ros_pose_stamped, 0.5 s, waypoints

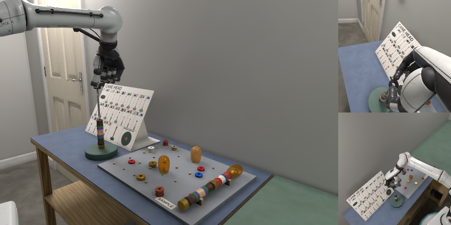R 521 286 291, -28 8 -96, 59 80 -11, 10, tips 25 43 155, 25 85 157, 9 63 92, -14 60 82, -31 58 74. Base. Camera 220 -689 429, 54 80 -24, 83 -56 0
pose: {position: {x: 0.5213, y: 0.2857, z: 0.2914}, orientation: {x: -0.316, y: -0.937, z: 0.006, w: 0.150}}
gripper: {position: 0.0099}
thumb: {thumb_x: 0.0250, thumb_y: 0.0431, thumb_z: 0.1550}
index: {index_x: 0.0254, index_y: 0.0851, index_z: 0.1569}
middle: {middle_x: 0.0092, middle_y: 0.0634, middle_z: 0.0917}
ring: {ring_x: -0.0141, ring_y: 0.0602, ring_z: 0.0817}
little: {little_x: -0.0310, little_y: 0.0583, little_z: 0.0743}
base: {forward: 0.0000, left: 0.0000, turn_left: 0.000}

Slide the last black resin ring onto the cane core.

pose: {position: {x: 0.5213, y: 0.2857, z: 0.2414}, orientation: {x: -0.315, y: -0.938, z: -0.001, w: 0.146}}
gripper: {position: 0.0000}
thumb: {thumb_x: 0.0259, thumb_y: 0.0472, thumb_z: 0.1533}
index: {index_x: 0.0255, index_y: 0.0820, index_z: 0.1559}
middle: {middle_x: 0.0092, middle_y: 0.0624, middle_z: 0.0947}
ring: {ring_x: -0.0141, ring_y: 0.0592, ring_z: 0.0831}
little: {little_x: -0.0300, little_y: 0.0573, little_z: 0.0763}
base: {forward: 0.0001, left: -0.0001, turn_left: 0.000}
